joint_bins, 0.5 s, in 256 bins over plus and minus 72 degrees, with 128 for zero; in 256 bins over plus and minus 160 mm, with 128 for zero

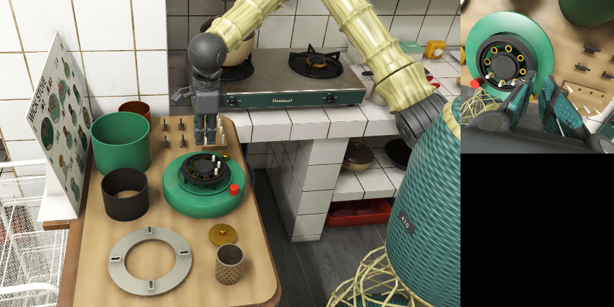R joints 146 50 40 115 -61 -76 46, 637 -290 137, 0 0 -100, 0 -100 0, 17. Torso joints 500. Camera 756 587 800, -16 -76 -63, -98 16 6

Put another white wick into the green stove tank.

129 142 118 127 116 127 117 37 127
